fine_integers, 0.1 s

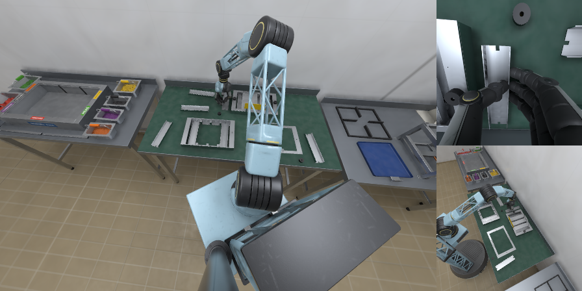R 792 -257 27, 0 0 -100, 54 84 0, 0, tips 0 -13 175, 30 8 178, 0 9 177, -30 9 178. Base. Camera 1 173 836, 46 -23 -86, -44 -90 0
79155,-25667,2720,-8849,-30138,-61,0,0,-1261,17507,3034,825,17779,0,902,17726,-3035,923,17800,0,0,0

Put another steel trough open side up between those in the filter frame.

79167,-25676,3900,-8850,-30142,-60,0,0,-361,17207,3034,225,17579,0,502,17626,-3034,417,17565,-5,0,-3
